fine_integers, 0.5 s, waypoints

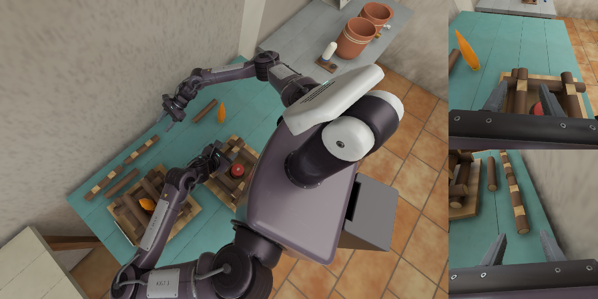R 599 -141 79, 32 70 -63, 91 -41 0, 55. L 251 -130 183, -20 -78 -59, -97 25 -1, 52. Base. Camera 157 190 964, 13 -37 -92, -89 -45 5
59890,-14064,7857,-20893,-13445,-9898,5492,25059,-12974,18290,14016,-18224,7212,5189,0,0,0

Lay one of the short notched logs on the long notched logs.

63549,-4150,6463,-19678,-14824,-9177,5492,25100,-12933,18347,14010,-18219,7212,5189,-4,17,0
